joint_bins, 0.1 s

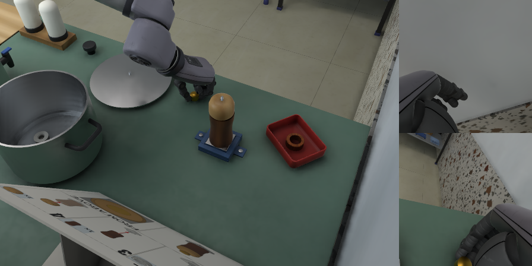R joints -17 -2 83 32 -39 -57, 294 -189 15, -1 0 -100, 81 59 0, 14, tips 15 30 124, 21 59 126, 5 60 125, -11 40 64, -27 38 58. L joints 35 -17 46 157 46 -164, 637 -18 204, 0 0 -100, -100 0 0, 96, tips 15 12 123, 26 -105 124, 5 -106 125, -16 -106 122, -40 -102 103. Torso joints 693. Base. Camera 411 -810 644, -11 62 -78, 99 15 -2

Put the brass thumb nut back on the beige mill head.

128 128 129 127 127 130 1 128 128 128 128 128 128 128 128 128 128 128 127 128 128 128 128 128 128 128 128 128 255 128 128 128 128 128 128 128 128 128 128 128 128 128 128 128 128 128 128 128
